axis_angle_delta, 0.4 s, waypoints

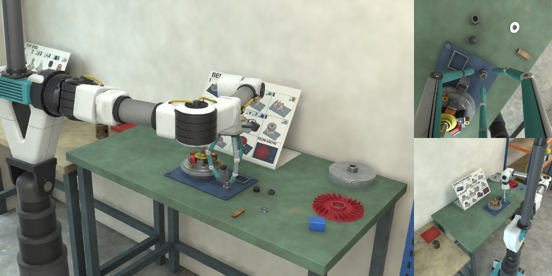R 361 -514 57, -10 -5 -99, -98 16 9, 52, tips 0 -32 199, 28 16 200, -28 16 199. Base. Camera -921 -1222 791, 79 49 -38, 53 -85 1

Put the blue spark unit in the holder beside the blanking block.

position: -2.9 -8.2 4.2; rotation: 0.01 0.99 -0.17 0.1; gripper: 5.2; thumb: 0.0 0.1 0.0; index: 0.1 0.0 0.0; middle: 0.0 0.0 0.0
base: 0.0 0.0 0.0
